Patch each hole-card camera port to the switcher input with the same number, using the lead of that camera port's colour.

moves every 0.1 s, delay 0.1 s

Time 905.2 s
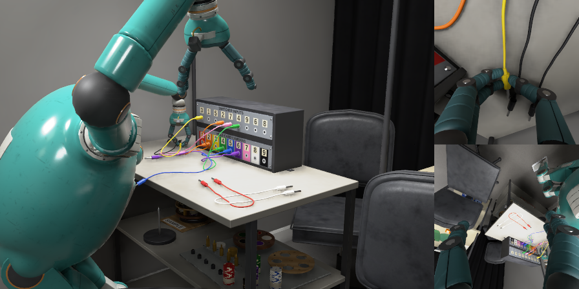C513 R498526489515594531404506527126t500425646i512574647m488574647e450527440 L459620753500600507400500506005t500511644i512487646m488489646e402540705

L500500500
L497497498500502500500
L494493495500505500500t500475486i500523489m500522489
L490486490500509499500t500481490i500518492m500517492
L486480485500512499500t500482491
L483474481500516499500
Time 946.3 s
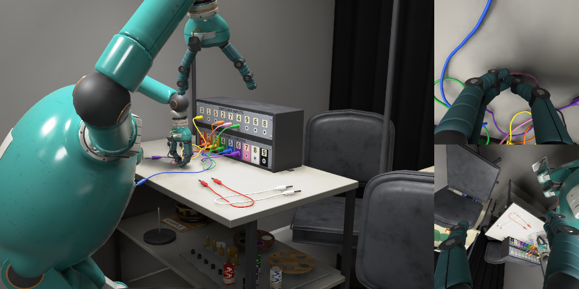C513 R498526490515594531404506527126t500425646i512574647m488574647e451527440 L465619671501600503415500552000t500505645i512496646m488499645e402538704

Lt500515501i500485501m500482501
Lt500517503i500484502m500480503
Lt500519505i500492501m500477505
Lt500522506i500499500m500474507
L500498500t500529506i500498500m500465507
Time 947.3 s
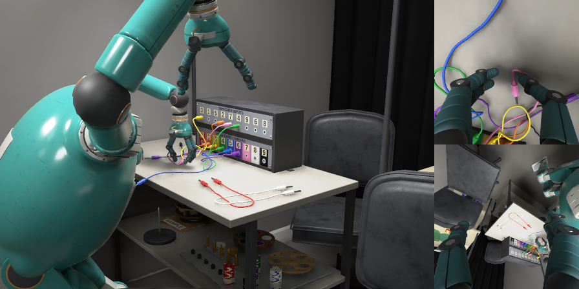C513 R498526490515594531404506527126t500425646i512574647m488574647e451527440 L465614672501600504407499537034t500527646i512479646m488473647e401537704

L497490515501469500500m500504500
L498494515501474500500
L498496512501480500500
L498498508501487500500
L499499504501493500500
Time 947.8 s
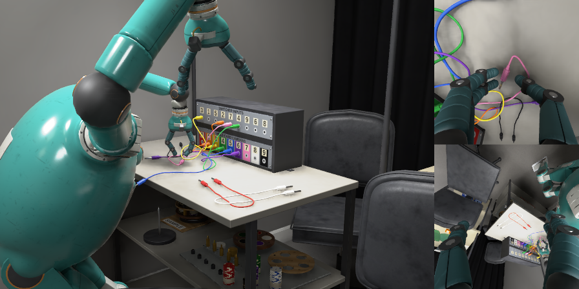C513 R498526490515594531404506527126t500425646i512574647m488574647e451527440 L463610679499600506401500489027t500523645i512479646m488479647e397537704

hold
hold
L500502500500502500500
L500505500500505500500
L500507501500510500500
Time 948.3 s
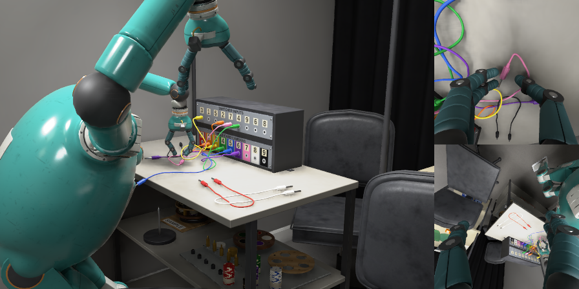C513 R498526490515594531404506527126t500425646i512574647m488574647e451527440 L463611680499600507401500487027t500523645i512479646m488479647e396537704

L501509502500515500500
L500510502500519500500
L500510502500520500500
L500510502500516500500
L501509502500512500500
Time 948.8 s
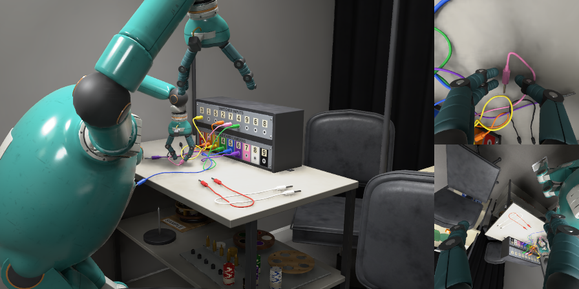C513 R498526490515594531404506527126t500425646i512574647m488574647e451527440 L464616681501600507402500518027t500523645i512479646m488479647e396537704

L500508501500507500500
L500507500500503500500
L500505500
L500503500t500496500i500504500m500504500
L500502500t500495500i500504500m500505500
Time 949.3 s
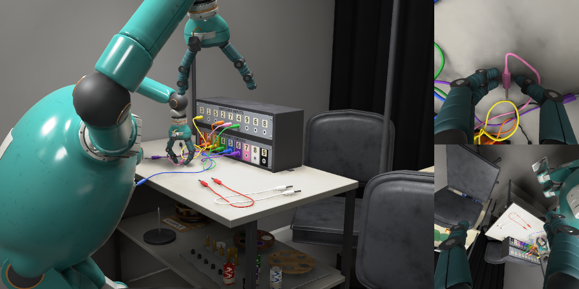C513 R498526490515594531404506527126t500425646i512574647m488574647e451527440 L464619681502600507404500527026t500523645i512479646m488479647e397538704

Lt500495500i500504500m500505500
Lt500495500i500504500m500505500
Lt500495500i500504500m500505500
Lt500495500i500504500m500505500
Lt500495500i500504500m500505500
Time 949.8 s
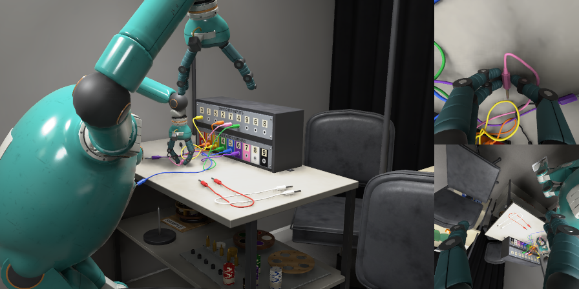C513 R498526490515594531404506527126t500425646i512574647m488574647e451527440 L464619681502600506404500527013t500515646i512483646m488486647e397538704

Lt500501500i500504501m500501500
Lt500499499i500499500m500502499
Lt500487494i500508497m500511495
Lt500475487i500516493m500519491
Lt500469481i500523489m500525487
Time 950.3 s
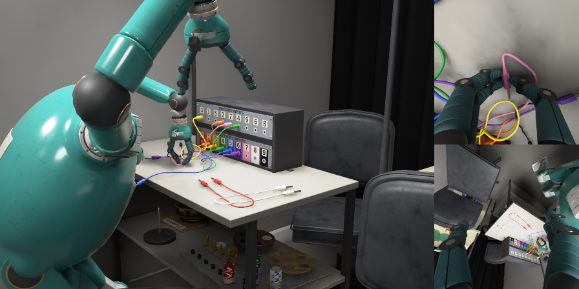C513 R498526490515594531404506527126t500425646i512574647m488574647e451527440 L464619681502600507404500527008t500512645i512485646m488488647e397538704

Lt500471482i500523489m500526487
Lt500472483
hold
Lt500473484
hold
L500500500
L502497498501503501500
L505491494501506502500t500475486i500521491m500524488
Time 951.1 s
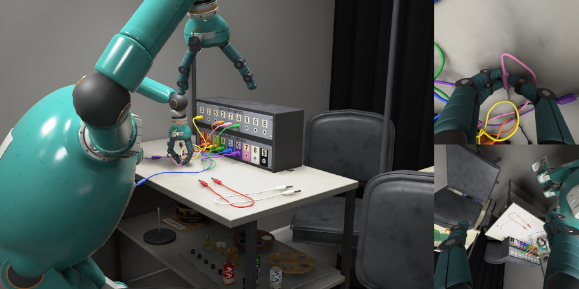C513 R498526490515594531404506527126t500425646i512574647m488574647e451527440 L464619681502600507404500527006t500510644i512486646m488488646e397538704

L509483489502512504500t500480490i500516493m500520491
L514477485503517506500t500481490m500519491
L519474479504521507500e537495498
L523474474505524508500e546493495
L527479470505526508500e554493490
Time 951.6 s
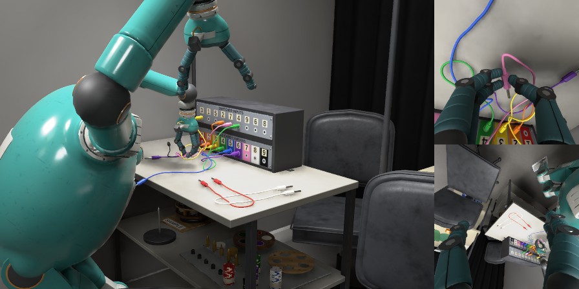C513 R498526490515594531404506527126t500425646i512574647m488574647e451527440 L471608673495599513417489554006t500511644i512486646m488488646e408537704

L530486468504526509500
L534493470505525508500
L538500475505524508500
L541506485504519506500
L543511494502512503500
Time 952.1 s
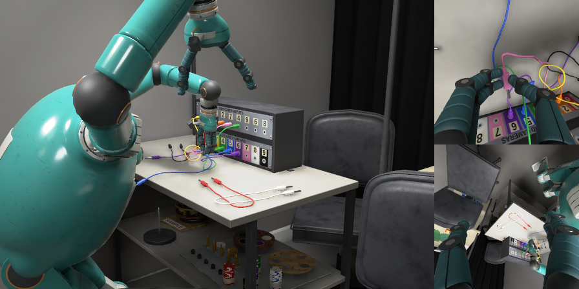C513 R498526490515594531404506527126t500425646i512574647m488574647e451527440 L489604658489596526454472584006t500511644i512486646m488488646e439536696

L541513505501506501500t500479489i500517493m500520491
L538513514t500476487i500519491m500523489e519507488
Re497499500 L531511519t500474485i500521490m500525488
L524509520t500472484i500523489m500526487
L518506518t500475485i500521490m500524488
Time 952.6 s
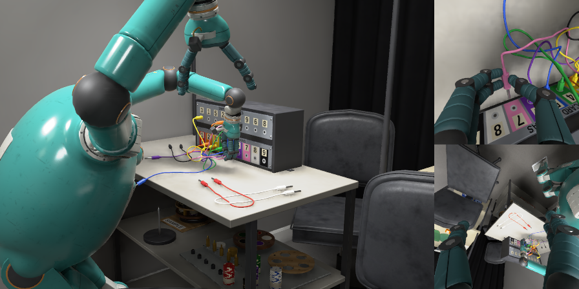C513 R498526490515594531404506527126t500425646i512574647m488574647e450527440 L509610664489595528461470587006t500511644i512486646m488488647e454540688

L513505515500500500500t500480490i500516493m500519491
L509503511t500481490i500515493
L506502507
L503501504
hold
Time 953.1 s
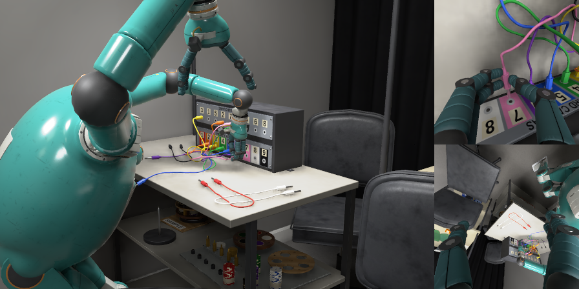C513 R498526490515594531404506527126t500425646i512574647m488574647e450527440 L515612670489595528461470587006t500511644i512486646m488488647e456543687

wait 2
L501500500
L502500502
L503499503
L504499503500499499500
L505500502
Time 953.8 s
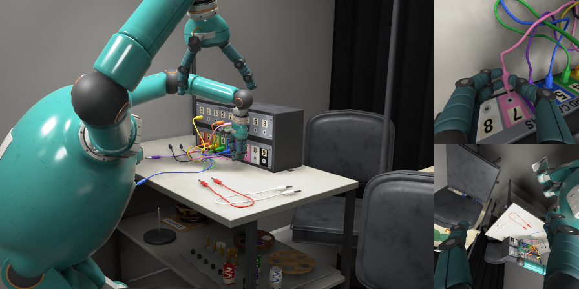C513 R498526490515594531404506527126t500425646i512574647m488574647e450527440 L516612671489595528461470587006t500511644i512486646m488488647e456543686

L504500502
L504500503
L504500504
L503500502
hold
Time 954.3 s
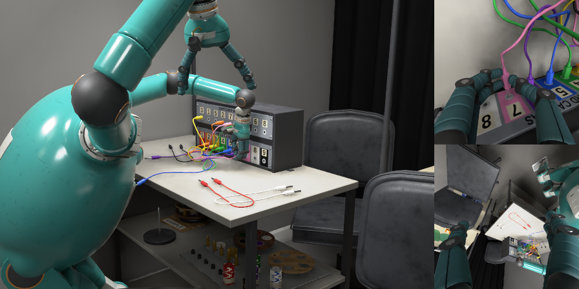C513 R498526490515594531404506527126t500425646i512574647m488574647e450527440 L518612672490596528460471587006t500511644i512486645m488488647e457543686

hold
hold
L504500503
L508500506
L509500507
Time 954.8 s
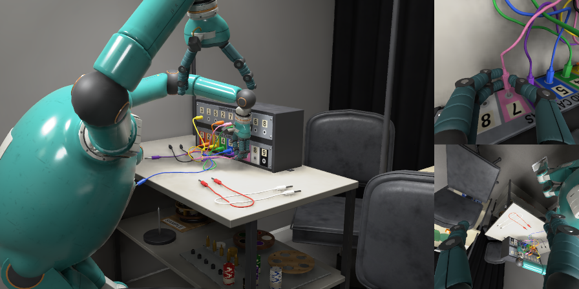C513 R498526490515594531404506527126t500425646i512574647m488574647e450527440 L519612673490596528460471587006t500511644i512486645m488488647e457544685

L509500507t500479489i500517492m500520490
L509500507t500477488i500519491m500523489
L509499508t500474485i500522489m500525487
L511499508501500499500t500473484i500523489m500526486
L510500508
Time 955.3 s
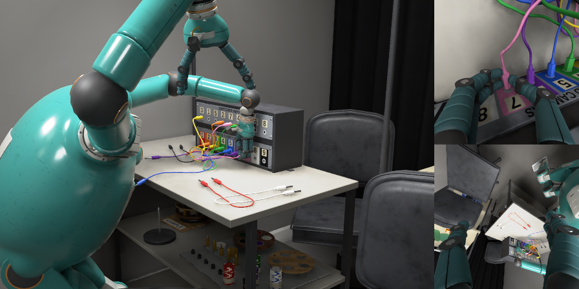C513 R498526489515594531404506527126t500425646i512574647m488574647e450527440 L522612675489596527460471587006t500511644i512486645m488488647e459545684

L508499506
L506499505t500472482i500522490m500525487
hold
hold
L502499501
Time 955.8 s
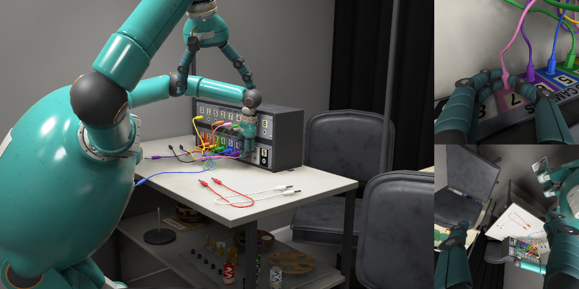C513 R498526489515594531404506527126t500425646i512574647m488574647e450527440 L524612676488595527461470587006t500510644i512486646m488488647e460545683

L499499499
L498499499
L499499499
Lt500477487i500518492m500521490
Li500517493
Lt500481490i500514494m500517492
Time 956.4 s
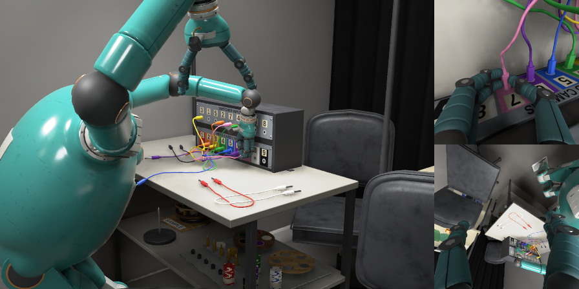C513 R498526490515594531404506527126t500425646i512574647m488574647e450527440 L524612676490595528460470587006t500511644i512486646m488488647e459545684

Lt500493497i500505498m500506498
Lt500501500i500499500m500499500
Lt500502500i500498500m500498500
L499500499t500503500i500497500m500497500
hold
Li500499500
Lt500502500i500501500m500498500
Lt500505500i500498500m500495499
L500497500t500507501i500497501
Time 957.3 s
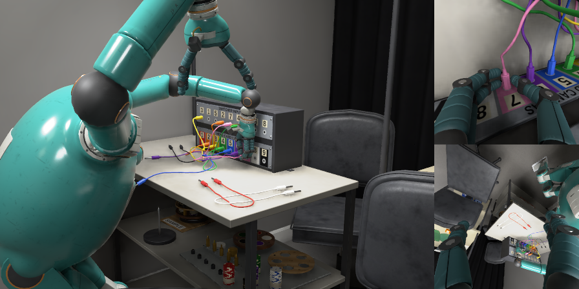C513 R498526490515594531404506527126t500425646i512574647m488574647e450527440 L523612676490595528460470587015t500516645i512483646m488483647e459545684

L500492500i500496501m500496500
L498485497
L494479494499498500500e497487501
L486475486499494500500e491484503
L477474478498490499500e488484506
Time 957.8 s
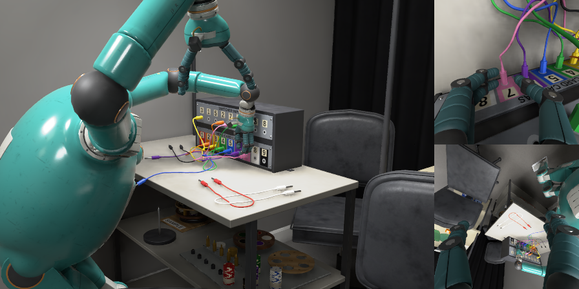C513 R498526490515594531404506527126t500425646i512574647m488574647e450526440 L522606675490596527459471586025t500522646i512479647m488479647e458542684

L467476473497487498500e482486511
L459474474496483498500e477486514
L454474479496481498500e471485516
L451475486496481497500e466485517
L449475494497481497500
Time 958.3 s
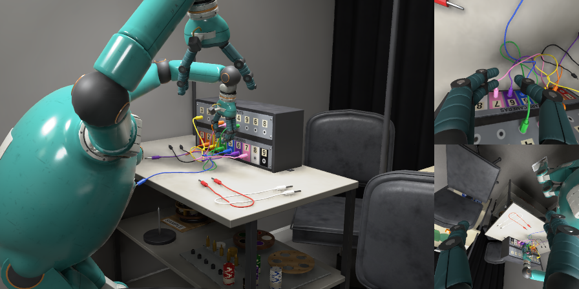C513 R498526490515594531404506527126t500425646i512574647m488574647e450527440 L500591661487597519434477572025t500522646i512479647m488479647e447533690

L448474502497481497500
L449477510496481498500
L451481517497481497500
L454488524498480497500
L457495530498481497500
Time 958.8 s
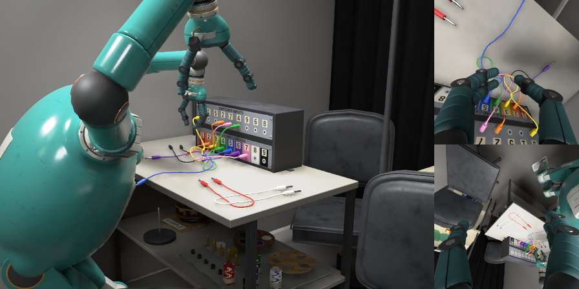C513 R498526490515594531404506527126t500425646i512574647m488574647e450526440 L473579666489599510412486545025t500522646i512479647m488479647e420529700

L460499535498481497500
L464502539499481497500
L469508542499481496500
L473514545500481496500e453512493
L478519548500482496500e461512492
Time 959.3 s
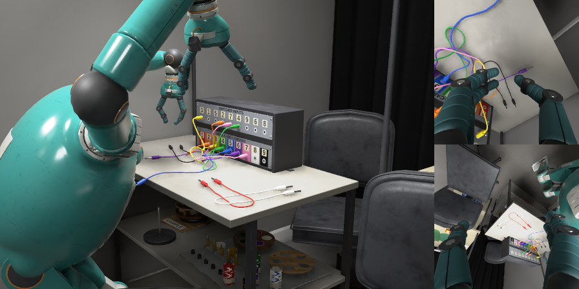C513 R498526490515594531404506527126t500425646i512574647m488574647e450526440 L453580686494600503401494510025t500522646i512479647m488479647e388534702

L483522549501483496500e470509492
L488524551501485497500e481505494
L493524552501488498500
L500523551501493499500
L505523551
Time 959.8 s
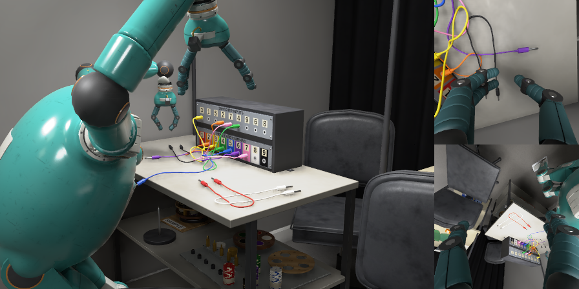C513 R498526490515594531404506527126t500425646i512574647m488574647e450527440 L447593714499600502402499482025t500522646i512479647m488479647e374538698

L512524550501500500500
L517524549
L520523544
L521522538
L518521526
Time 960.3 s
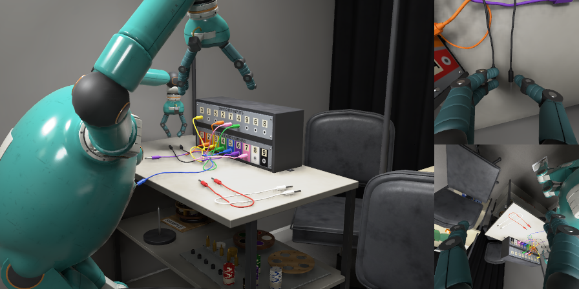C513 R498526490515594531404506527126t500425646i512574647m488574647e450527440 L454606740499600502402499481025t500522646i512479647m488479647e388537702

L513519515
L507513506
L503507501
L501502499501500500500
hold
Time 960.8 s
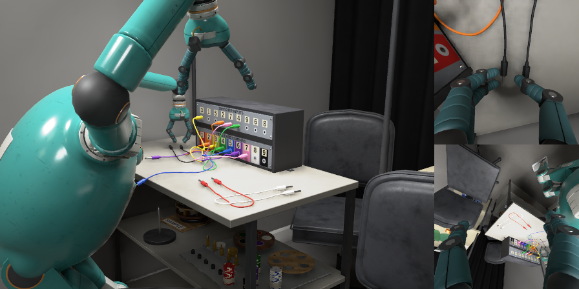C513 R498526490515594531404506527126t500425646i512574647m488574647e450527440 L459613746499600503402500481026t500522646i512479647m488479647e398539704

L500500500
hold
L500500500
hold
L501501499500501500500
L502504497500502500500
L503507495500504500500
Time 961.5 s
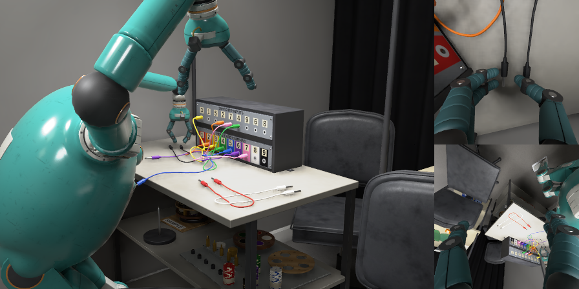C513 R498526490515594531404506527126t500425646i512574647m488574647e450527440 L459613746499600503402500482026t500522646i512479647m488479647e398539704

L504510494500505500500
L504511494500505500500
L502510496
L500508499
L500505500
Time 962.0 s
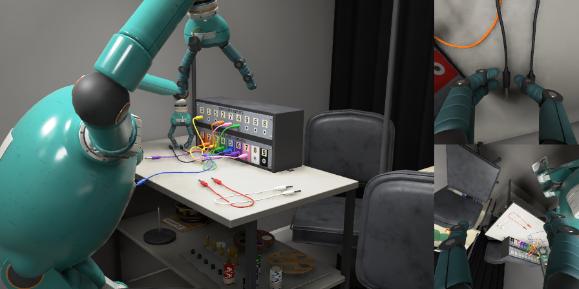C513 R498526490515594531404506527126t500425646i512574647m488574647e450527440 L461619743499600504401500489026t500522646i512479647m488479647e398539705

L501503500
hold
L500501500
Lt500496500i500504500m500504500
Lt500495500m500505500
Lt500495500i500505500m500505500
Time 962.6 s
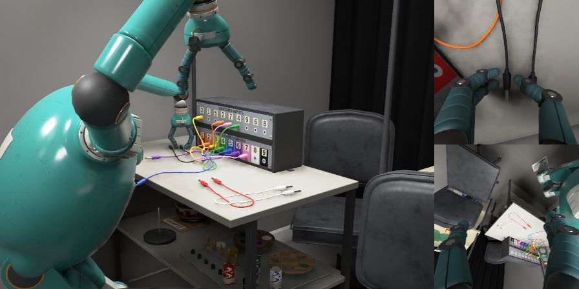C513 R498526490515594531404506527126t500425646i512574647m488574647e450527440 L461620743500600503401500489022t500520646i512481646m488481647e399540705

Lt500495500i500505500m500505500
Lt500495500m500505500
Lt500495500i500504500m500505500
Lt500499500i500505500m500501500
Lt500498499i500501500m500502499
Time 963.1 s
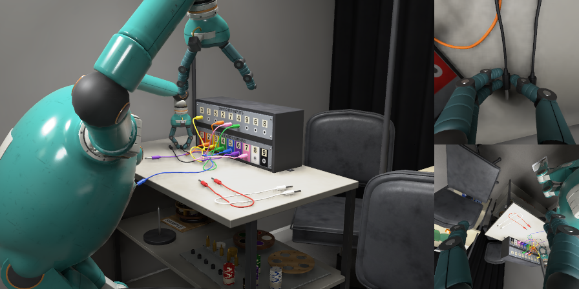C513 R498526489515594531404506527126t500425646i512574647m488574647e450527440 L461620743500600503401500489011t500514646i512486647m488486647e399540705

Lt500487494i500508497m500511496
Lt500475487i500517492m500519491
Lt500469481i500523488m500525487
Lt500473484i500521490m500523489
Lt500479489i500517493m500519492
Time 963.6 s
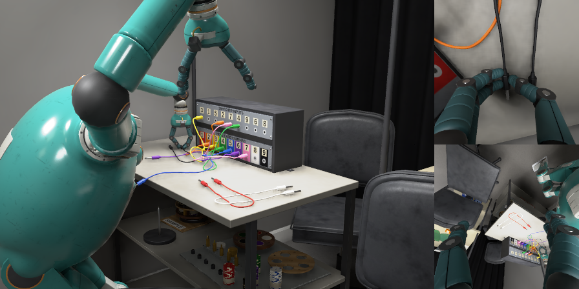C513 R498526490515594531404506527126t500425646i512574647m488574647e450527440 L461620743499600503401500489006t500511644i512487646m488488646e399540705

Li500516493m500518492
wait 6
L500500500e497503501
Le497505501
hold
Lt500478488i500517492m500519491
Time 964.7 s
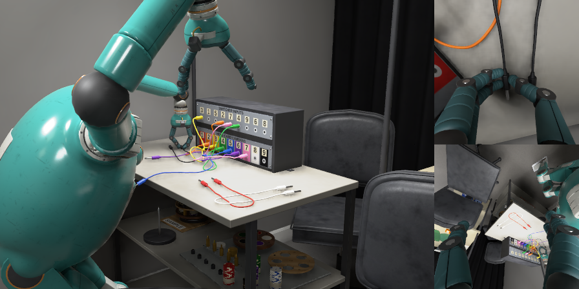C513 R498526490515594531404506527126t500425646i512574647m488574647e450527440 L461620743499600503401500489006t500511644i512487646m488487647e398541705

Lt500479489i500516493m500518492e498505502
hold
hold
Le498504501
hold
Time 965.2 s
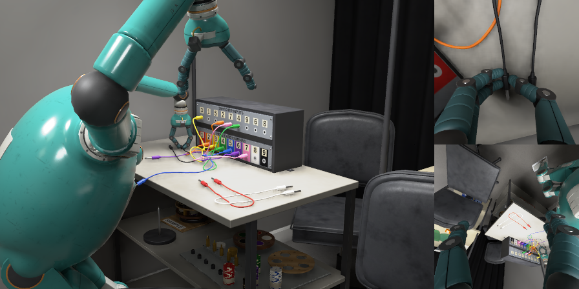C513 R498526490515594531404506527126t500425646i512574647m488574647e450527440 L461620743499600503401500489006t500511644i512487646m488487647e398542705

L499499500
L500493499i500517493m500519492e497501500
L499485496i500516493m500518492
L498475492
L499464488501501499500
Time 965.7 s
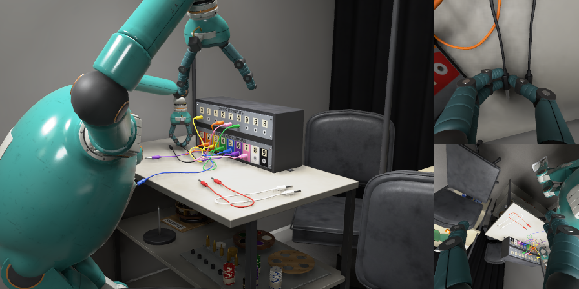C513 R498526490515594531404506527126t500425646i512574647m488574647e450526440 L460617742499600503401500489006t500511644i512487646m488487647e396543705

L499457484503504498500
L500453480506508497500
L501453476508510497500
L502455473509511496500
L504455472510512496500
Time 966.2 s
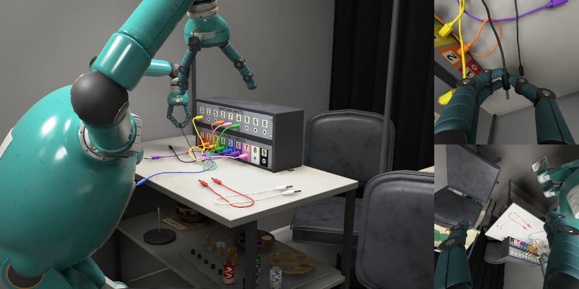C513 R498526490515594531404506527126t500425646i512574647m488574647e450526440 L460591731505599514400505501006t500511644i512487646m488487647e388529700

L505455472510512496500e483485488
L506456472509512495500e485490490
L506456472509512495500
L505455472510512496500
L505454473510512496500
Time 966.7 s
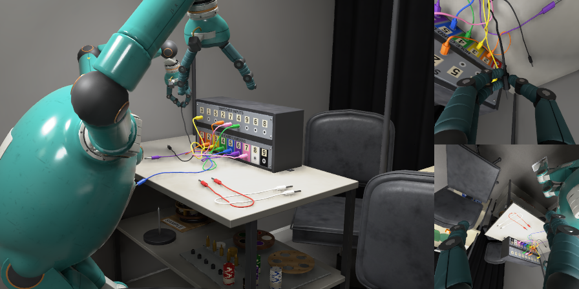C513 R498526490515594531404506527126t500425646i512574647m488574647e450526440 L463566716519593530404511526006t500511644i512487646m488487647e378521693

L505454475509512496500
L505455477509512496500
L506454478509512496500t500477488i500518492m500520491
L505453479510512496500t500474485i500520490m500522489
L505453481510512496500t500472483i500523489m500525488
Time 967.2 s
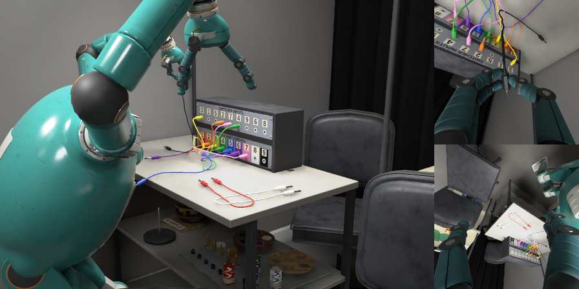C513 R498526490515594531404506527126t500425646i512574647m488574647e450526440 L466540703534584541414511549006t500511644i512487646m488487647e378519692

L504452482510512495500t500472482m500525487
L504451483510512495500
L504450483510512495500
L504450483510512496500
L504450484510512496500
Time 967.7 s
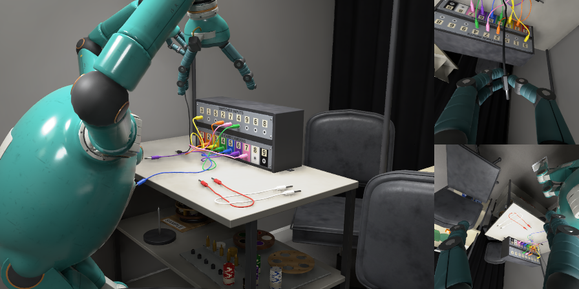C513 R498526490515594531404506527126t500425646i512574647m488574647e450526440 L469514694551572547428506569006t500510644i512487646m488487647e379513688

L504451486510512495500
L503452487509510495500
L503457489e509483485
L503464490501502499500e516484487
L504472492e515487489
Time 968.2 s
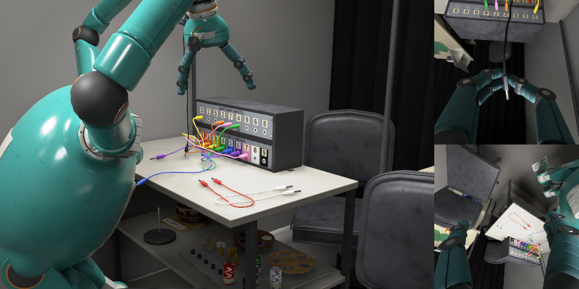C513 R498526490515594531404506527126t500425646i512574647m488574647e450526440 L471488687563562547440500580006t500510644i512487646m488487647e380502677

L502478494e512490491
L501485496e509493494
L501491498e506497497
hold
L500499500
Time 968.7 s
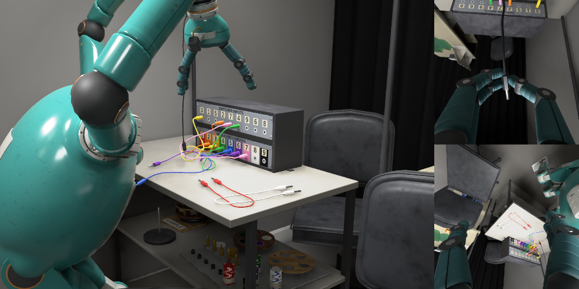C513 R498526490515594531404506527126t500425646i512574647m488574647e450527440 L472479684563562546441500580006t500510644i512487646m488487647e386497673

hold
hold
hold
hold
hold
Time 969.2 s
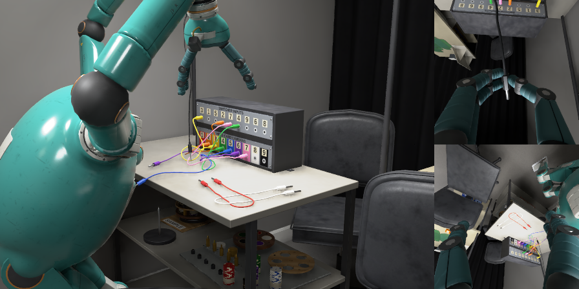C513 R498526490515594531404506527126t500425646i512574647m488574647e450527440 L472479684563562546441500580006t500510644i512487646m488487647e387497673

hold
hold
hold
hold
hold
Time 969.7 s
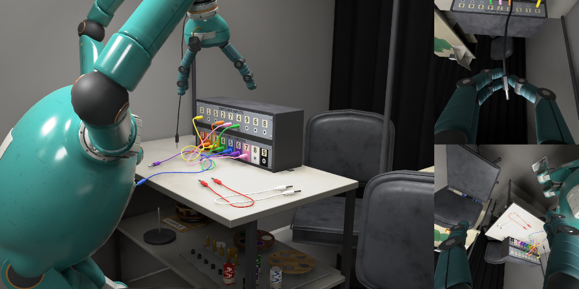C513 R498526490515594531404506527126t500425646i512574647m488574647e450527440 L472479684563562546441500580006t500510644i512487646m488487647e387497673

hold
hold
hold
hold
hold
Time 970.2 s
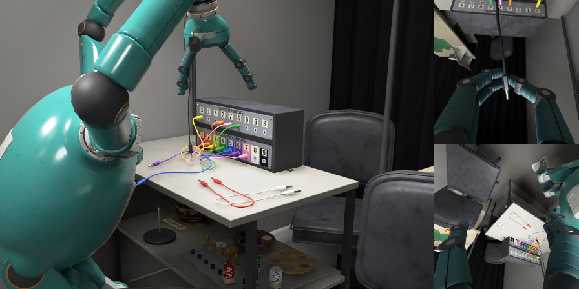C513 R498526490515594531404506527126t500425646i512574647m488574647e450527440 L472479684563562546441500580006t500510644i512487646m488487647e387497673

hold
hold
hold
hold
hold
